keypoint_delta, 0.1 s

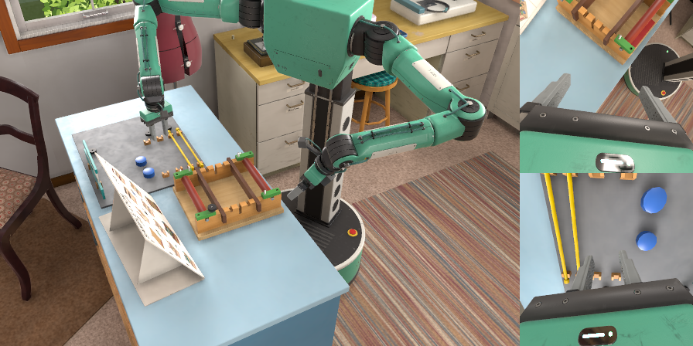R -371 1157 1574, 1 100 0, -76 1 -64, 40. L 129 1030 1154, -43 85 31, 57 -1 82, 110. Base. Camera 1267, 0 65 76, 100 0 0

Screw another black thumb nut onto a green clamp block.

R479507538492501506506501492 L500500500
